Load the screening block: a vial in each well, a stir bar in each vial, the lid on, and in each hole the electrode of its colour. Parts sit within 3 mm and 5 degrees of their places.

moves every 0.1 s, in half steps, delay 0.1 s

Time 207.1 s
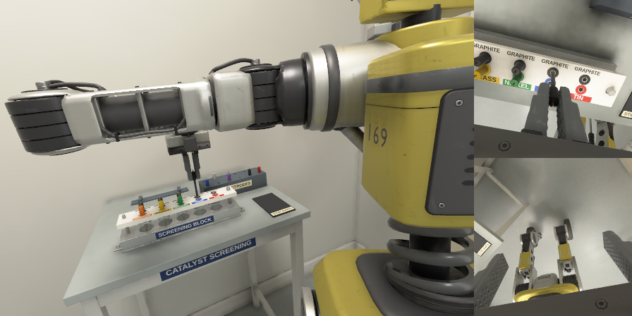C515 R609492405500600500599500483110e662450357 L464548387500600500592501538011e437496321

L500512500
hold
L500500500498500499497
L500500500498500499497
L500500500
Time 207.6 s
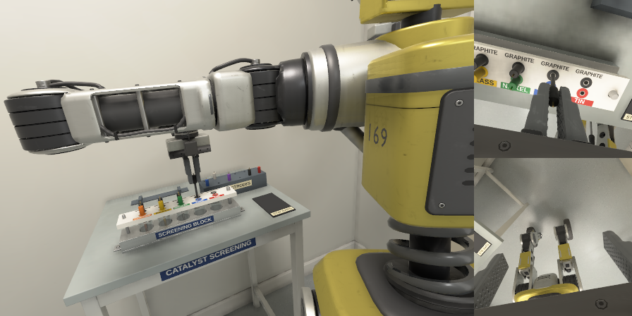C515 R609492405500600500599500483110e662450357 L464550387500600500592500538011e437496320

L500508500500500500497
L500522500500500500497
Re499500502 L500536500e501504498
L500542500e498506499
L500538500
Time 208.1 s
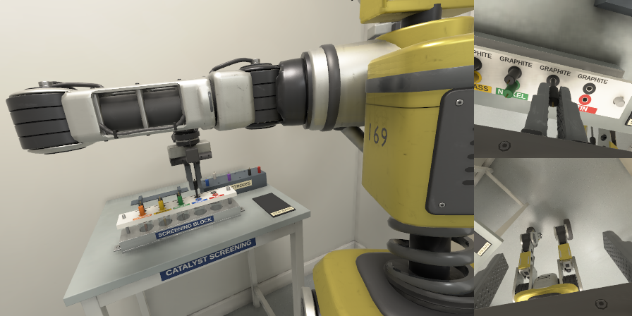C515 R609492405500600500599500483110e662450357 L464556387500600500592500538011e437496321

L500530500
L500518500
L500506500502500499497
hold
L500502500500500500500
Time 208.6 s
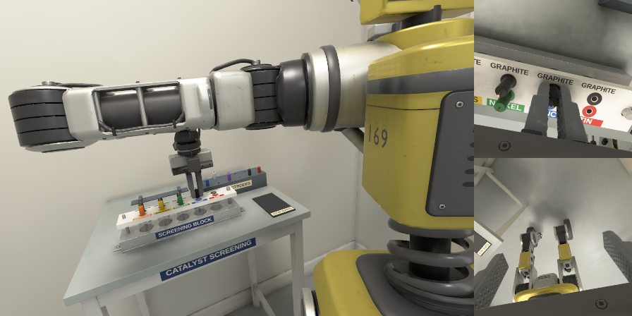C515 R609492405500600500599500483110e662450357 L464561387500600500592500538011e437496321

L500502500498500499497
L500502500500500500497
L501502498500500500497
L501502498500500500497
L500502500500500500497
L500502500500500500497
L500502500500500500513
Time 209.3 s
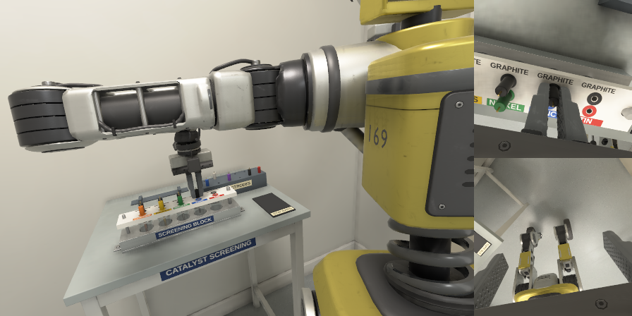C515 R609492405500600500599500483110e662450357 L464561387500600500592500538011e437496321

hold
hold
hold
L500484500
L500456500
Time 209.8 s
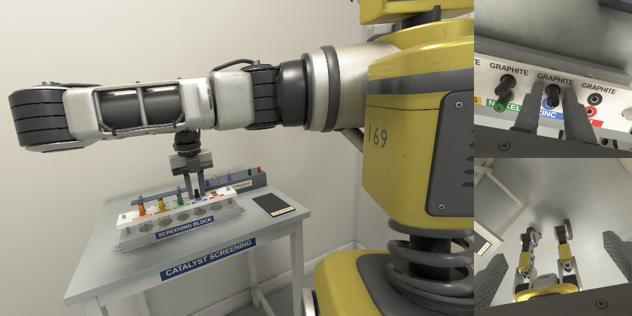C515 R609492405500600500599500483110e662450357 L464561387500600500592500538024e437496321

L502448523
L503460565
L505478595
L507494605
L505510603
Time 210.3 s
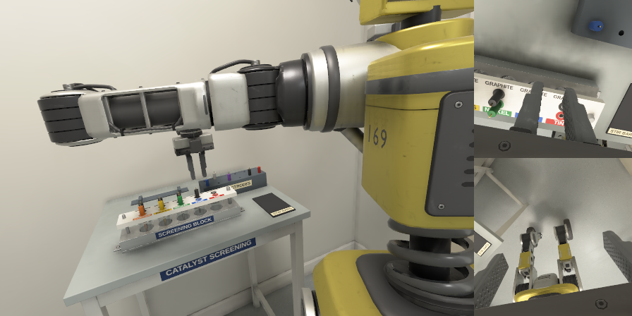C515 R609492405500600500599500483110e662450357 L465551402500600500592500538024e435496333

L505528597500500500500
L503548573
L502562538
L499558510
L498542499
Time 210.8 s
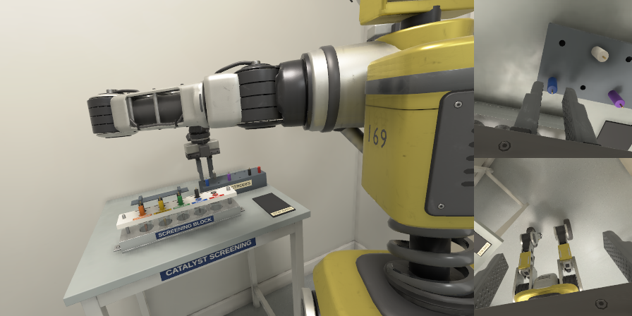C515 R609492405500600500599500483110e662450357 L466562421500600499592500538024e437497356

L499526498
L500512500
L500502500
hold
hold
L500500500500500500484
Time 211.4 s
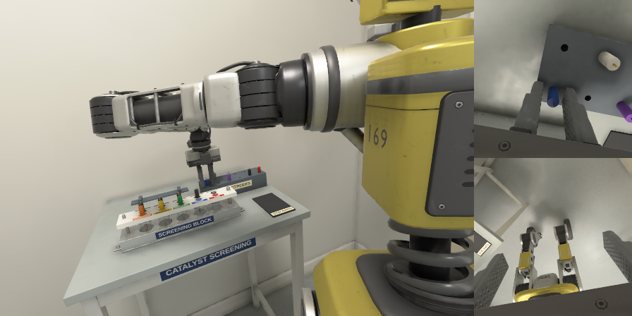C515 R609492405500600500599500483110e662450357 L466567421500600500592500538024e437498356

hold
hold
hold
L500488500500500500497
L500464500500500500497
L500434500500500500497
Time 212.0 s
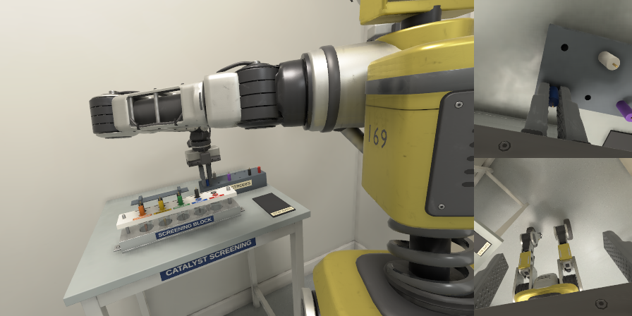C515 R609492405500600500599500483110e662450357 L466566421500600500592500538011e437498356

L500408500500500500497
L499396496500500500497
L499394489500500500497
L500420463500500500497
L500464423498500499497
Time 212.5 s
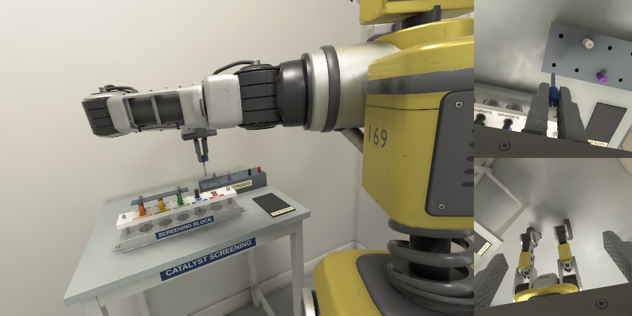C515 R609492405500600500599500483110e662450357 L466541420500600500592500538011e437496354

Re502500501 L499494396498500499497e490510408
L499502388500500500497e495516395
L501506390500500500497e504520393
L502510395498500499497e511510389
L501520419498500499497e516500411
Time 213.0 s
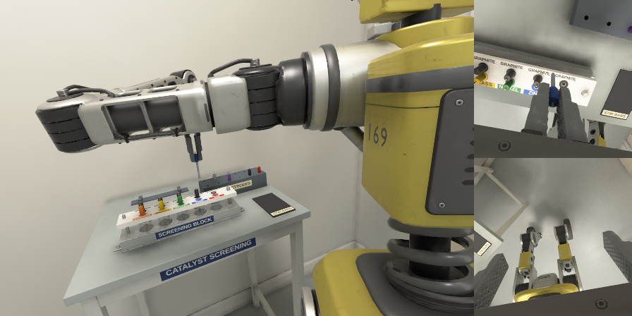C515 R609492405500600500599500483110e662450358 L466537394500600501592500538011e435498330

L500534461498500499497e512492449
L499532489498500499497
L500516500500500500497
L500504500500500500497
L500500500500500500497
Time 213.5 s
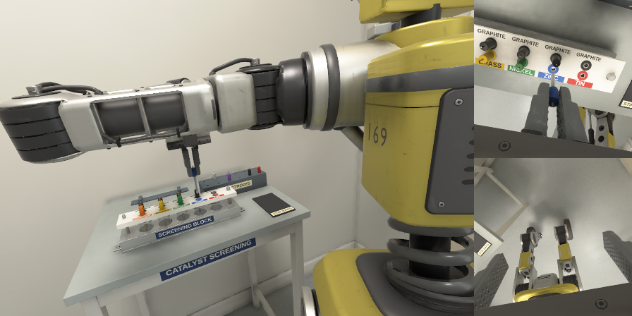C515 R609492405500600500599500483110e662450358 L466543383500600500592500538011e438498317

L500500500500500500497
L499506502500500500497
L498516501500500500497
L498522501500500500497
L500522500500500500497
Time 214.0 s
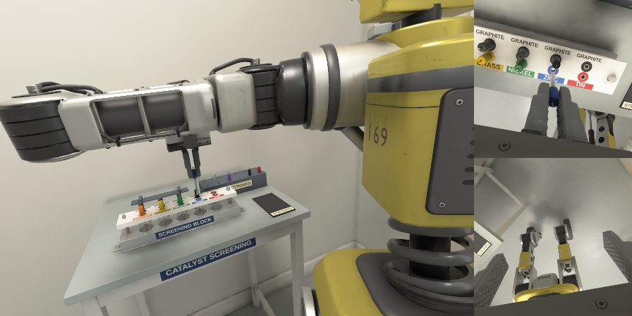C515 R609492405500600500599500483110e662450358 L465545383500600500592500538011e438497317

L500520500500500500497
L500516500500500500497
L500512500
hold
L500500500500500500497
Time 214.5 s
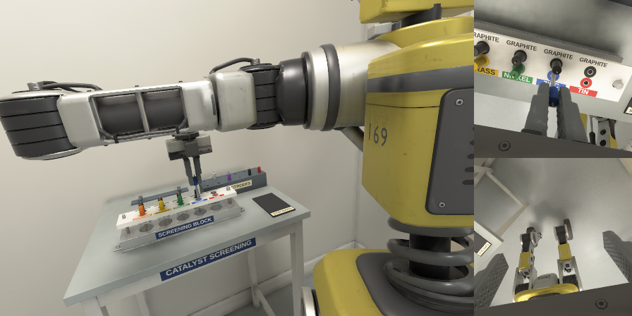C515 R609492405500600500599500483110e662450358 L465550383500600500592500538011e438497316

L500500500500500500497
L500500500500500500497
L500508500500500500497
L500522500500500500497
L501536498
Re500500500 L501542498500500500497e500504500
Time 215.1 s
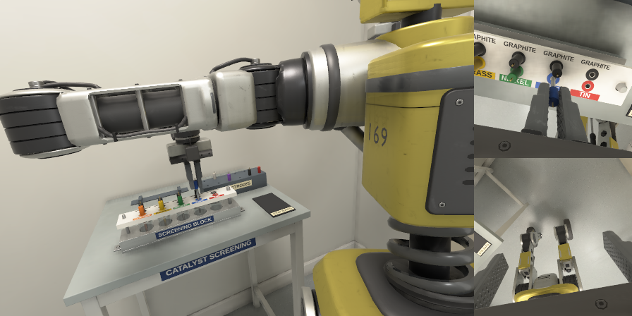C515 R609492405500600500599500483110e662450358 L465553383500600500592500538011e438496316

L500538500
L500528500
L500518500
L500508500
hold
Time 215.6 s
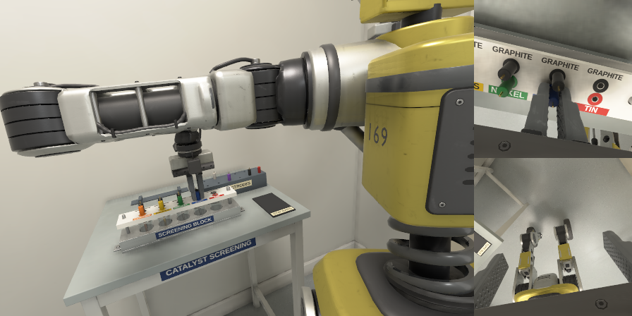C515 R609492405500600500599500483110e662450358 L465561383500600500592500538011e438496317

hold
L500504500500500500513
hold
hold
hold
L500484500
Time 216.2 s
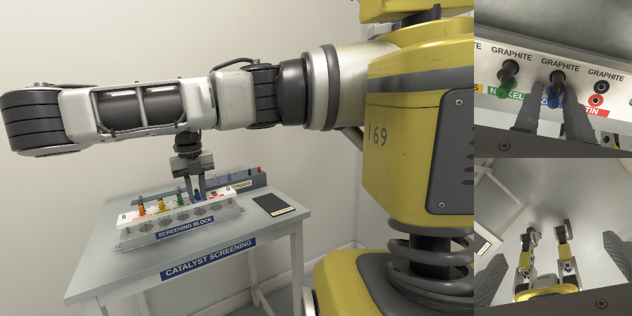C515 R609492405500600500599500483110e662450358 L465562383500600500592500538024e438496317

L500456500
L512444516
L532452544
L548472567
L555492579
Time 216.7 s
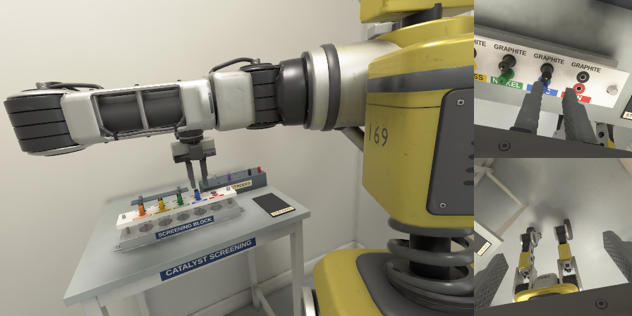C515 R609492404500600500599500483110e662450358 L469551387500600500592500538024e436496323

L561504583
L562508585
L560508585
L560508585
Re500500500 L560508585e538498604
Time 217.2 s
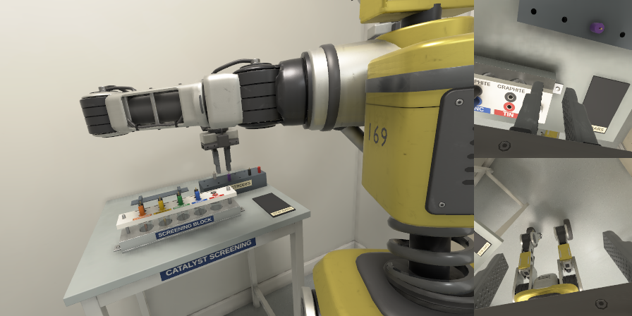C515 R609492405500600500599500483110e662450358 L485552410500600500592500538024e437496356

L560508585
L561510583
L558522578
L543538561
L521554530
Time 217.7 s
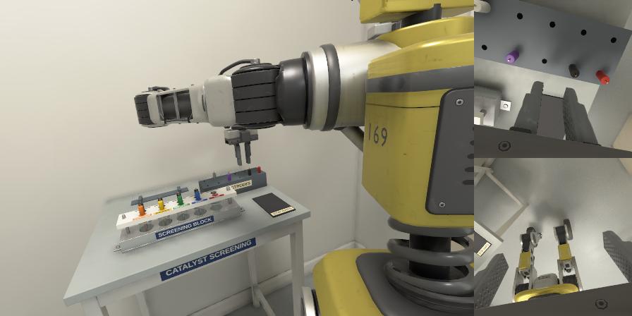C515 R609492405500600500599500483110e662450358 L502555433500600499592500538024e451497383

L504556507
L498542499
L499524498
hold
L500502500
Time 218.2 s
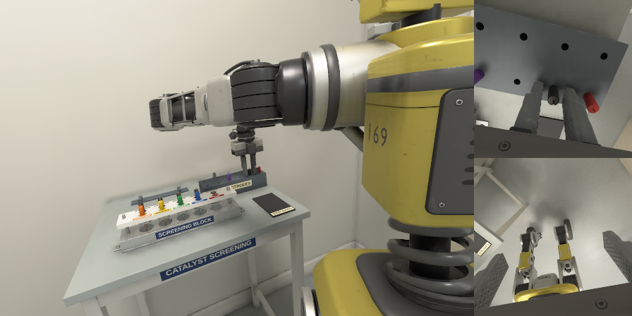C515 R609492405500600500599500483110e662450358 L505567437500600500592500538024e454501387

L500500500
hold
L500500500500500500484
hold
hold
hold
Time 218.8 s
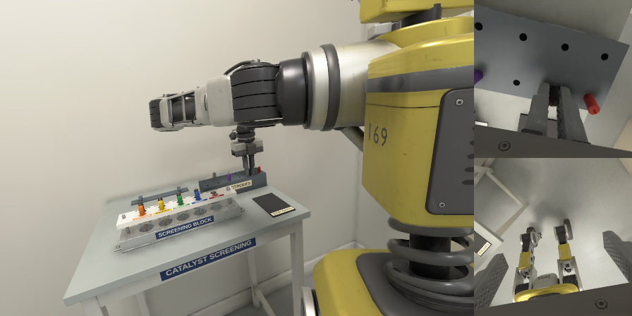C515 R609492405500600500599500483110e662450358 L505567437500600500592500538011e454501387

L500490500
L500470500500500500497
L500444500500500500497
L498420499e495470497
Re498498499 L488418482500500500497e484468483
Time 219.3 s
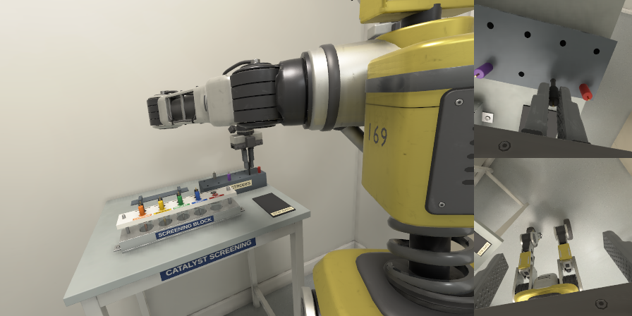C515 R609492405500600500599500483110e662450358 L505558437500600500592500538011e454499386

L469436452500500500497
L455456430498500499497
L449466422
L450472418
L448476417499500502497
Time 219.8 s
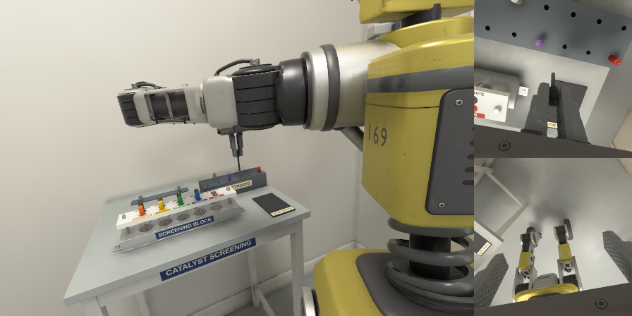C515 R609492405500600500599500483110e662450357 L494543421500600500592500538011e444494373

L448476417499500502497
L447474419498500499497
L447476419498500499497
L449480420498500499497
L461492436498500499497e497516418
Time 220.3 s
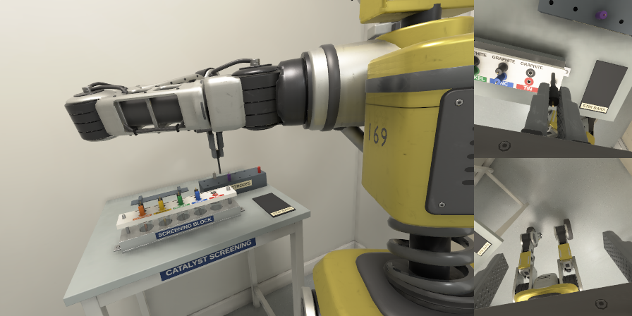C515 R609492405500600500599500483110e662450357 L480536399500600500592500538011e435496347

L477510463500500500497e503516451
L489518487499500502497
L497510497498500501497
L498502499498500499497
L500500500500500500497
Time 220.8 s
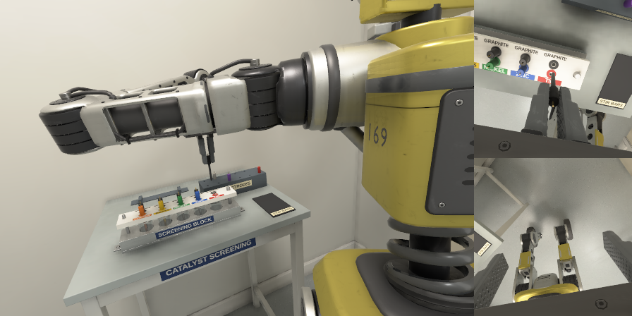C515 R609492405500600500599500483110e662450357 L475538391500600500592500538011e435499334

L500500500500500500497
L500516500500500500497
L499546502500500500497
L499554502500500500497
L500538500500500500497
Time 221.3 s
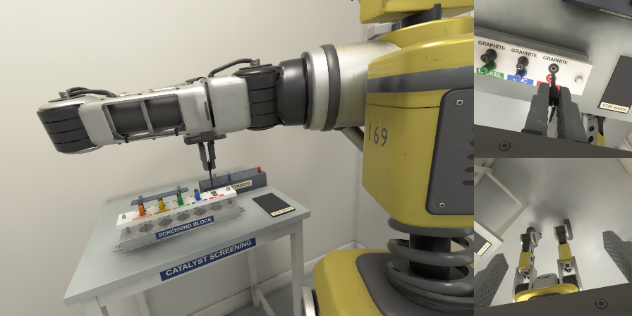C515 R609492405500600500599500483110e662450357 L475544392500600499592500538011e435498333

L502522499502500501497
L500516500502500501497
L500512500500500500497
L500506500
hold
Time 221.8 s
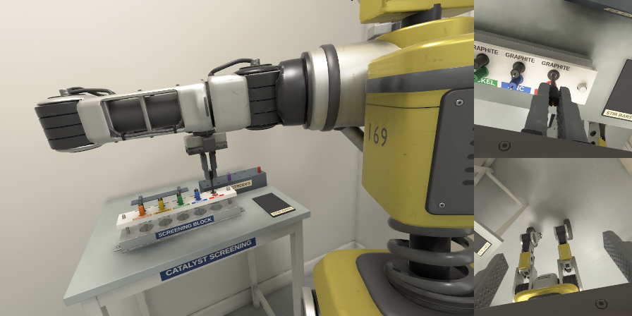C515 R609492405500600500599500483110e662450357 L475550392500600500592500538011e435498332

L500500500500500500497
L500500500500500500497
L500508500500500500497
L500522500500500500497
L500534500500500500497
L500542500
L500538500
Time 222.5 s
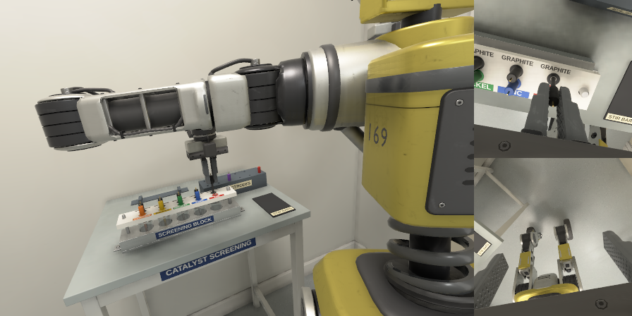C515 R609492405500600500599500483110e662450357 L475554392500600500592500538011e435497332

L500530500
L500518500
L500508500
hold
hold
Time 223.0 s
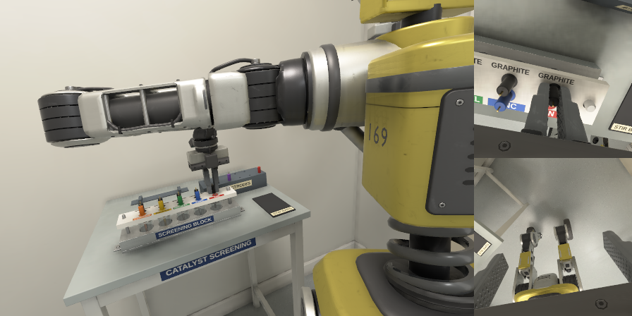C515 R609492404500600500599500483110e662450357 L475561392500600500592500538011e435497332

L500502500500500500513
hold
hold
hold
L500494500
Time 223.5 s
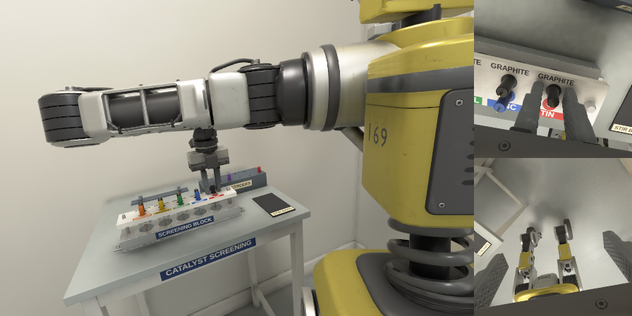C515 R609492405500600500599500483110e662450357 L475561392500600500592500538024e435497332

L500472500e501506496
L503450503e500508500
L518446524e499504535
L536458545
L551482565498500499500
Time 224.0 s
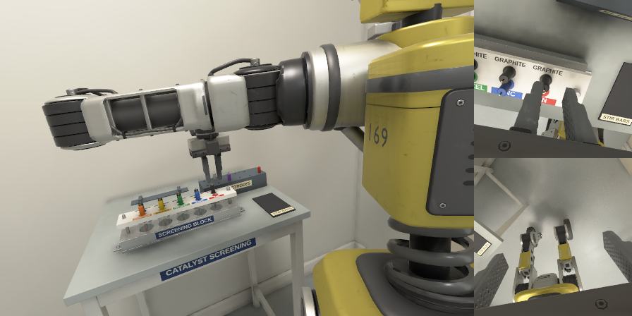C515 R609492404500600500599500483110e662450357 L478551395500600501592500538024e435498335

L560502576
L563508581
L563508581
L563508579
L563508581
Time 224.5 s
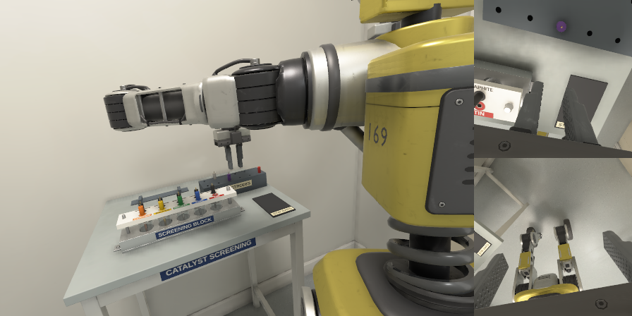C515 R609492405500600500599500483110e662450357 L495552416500600499592501538024e440495365

L563508581e555494587
L563510579e559490580
L559518574e561500572
L551528565
L529546539
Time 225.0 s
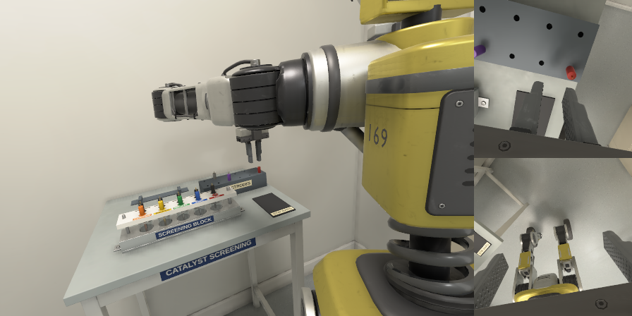C515 R609492405500600500599500483110e662450357 L512555438500600499592501539024e456494389

L507556512
L498548499
L498532499
L500516500
hold
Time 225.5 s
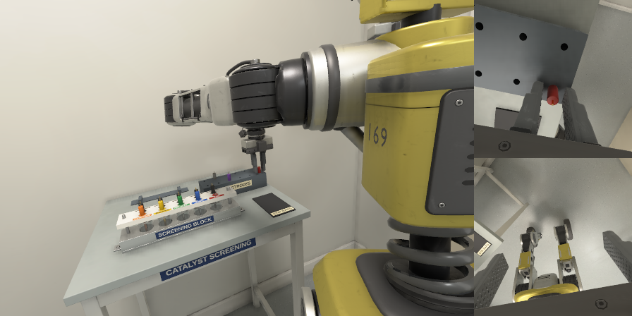C515 R609492405500600500599500483110e662450357 L515567441500600500592500538024e461499394

hold
L498500499500500500484
hold
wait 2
L500498500
L500480500500500500497
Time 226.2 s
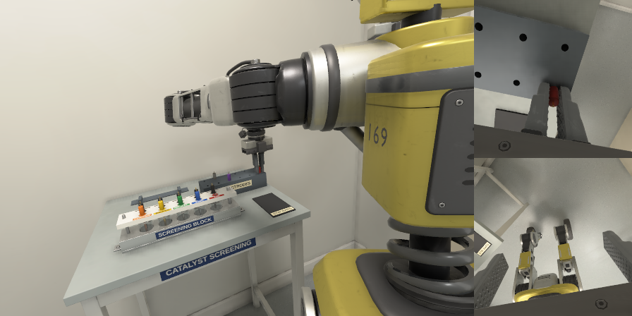C515 R609492405500600500599500483110e662450357 L515567441500600500592500538011e461499394

L500458500500500500497
L500432500500500500497
L497416495500500500497
L479430470
L458454439500500500497
